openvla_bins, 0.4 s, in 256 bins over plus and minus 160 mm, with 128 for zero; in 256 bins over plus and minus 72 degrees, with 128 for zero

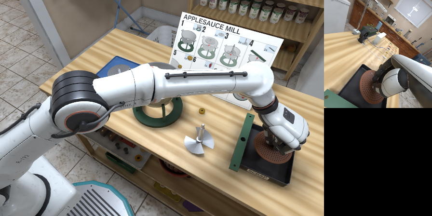R 378 115 699, 8 62 78, 89 31 -34, 3, tips 22 54 177, 34 77 178, 8 79 179, -15 61 80, -31 59 72. Base. Camera 729, -3 -61 -79

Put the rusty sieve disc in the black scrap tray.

128 131 132 128 128 128 0 128 128 128 128 128 128 128 128 128 128 128 128 128 128 128 128 128 128
